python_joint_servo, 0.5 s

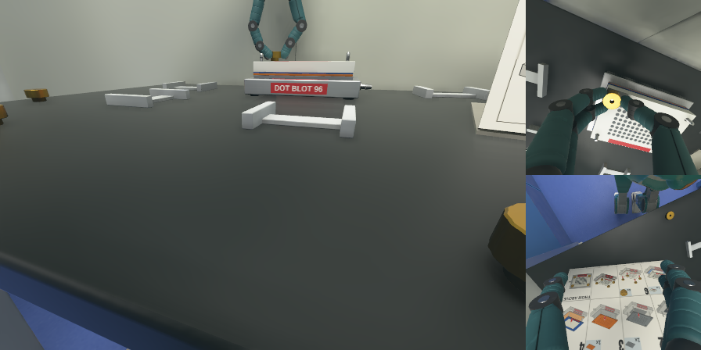R joints 160 80 -73 119 138 -107 -7, 330 -171 257, 0 0 -100, 0 100 0, 126, tips 0 -75 146, 12 74 147, -12 74 147. L joints 128 86 -85 83 -76 94 -25, 576 379 74, 0 0 -100, 63 -78 0, 15, tips 0 17 145, 12 -17 146, -12 -14 146. Torso joints 288. Base. Head 40 25. Camera 156 59 51, 69 58 -42, 64 -77 0
right.servo_j([2.790, 1.397, -1.268, 2.076, 2.404, -1.873, -0.125])
right.gripper.move(0.126)
right.move_thumb(0.000, -0.075, 0.146)
right.move_index(0.012, 0.074, 0.147)
right.move_middle(-0.012, 0.074, 0.147)
left.servo_j([2.228, 1.493, -1.487, 1.448, -1.327, 1.634, -0.445])
left.gripper.move(0.015)
left.move_thumb(0.000, 0.017, 0.145)
left.move_index(0.012, -0.017, 0.146)
left.move_middle(-0.012, -0.014, 0.146)
torso.move(0.288)
base.move(0.000, 0.000, 0.000)
head.move(0.698, 0.437)

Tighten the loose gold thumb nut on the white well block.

left.servo_j([2.239, 1.487, -1.498, 1.443, -1.332, 1.636, 0.090])
left.gripper.move(0.028)
left.move_thumb(0.000, 0.022, 0.146)
left.move_index(0.012, -0.022, 0.147)
left.move_middle(-0.012, -0.023, 0.147)
